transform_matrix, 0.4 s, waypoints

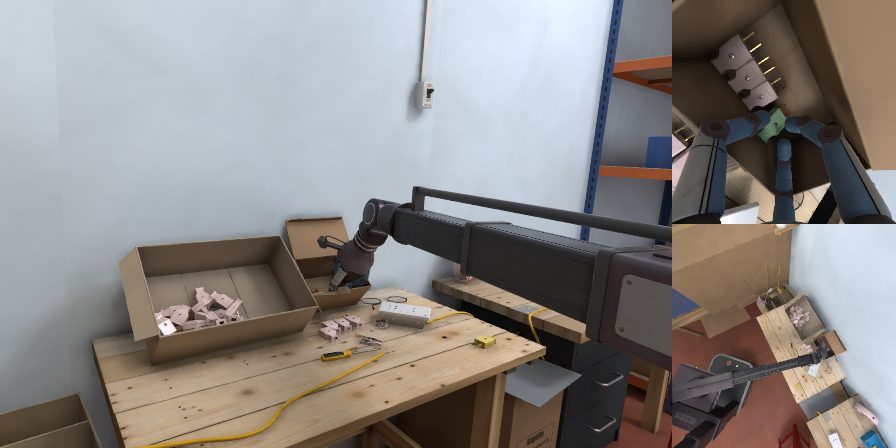R 607 -807 71, 44 -44 -78, -34 -89 31, 25, tips 0 -26 146, 8 5 147, -22 13 146. Camera 438 244 392, 17 -97 -16, -98 -18 5
matrix: 0.832 -0.339 0.440 0.607 -0.129 -0.888 -0.441 -0.807 0.540 0.310 -0.782 0.071; gripper: 0.025; thumb: 0.000 -0.026 0.146; index: 0.008 0.005 0.147; middle: -0.022 0.013 0.146

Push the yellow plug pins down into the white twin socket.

matrix: 0.788 -0.364 0.496 0.601 -0.083 -0.862 -0.501 -0.801 0.610 0.353 -0.710 0.089; gripper: 0.038; thumb: 0.000 -0.027 0.146; index: 0.023 0.014 0.146; middle: -0.023 0.013 0.146
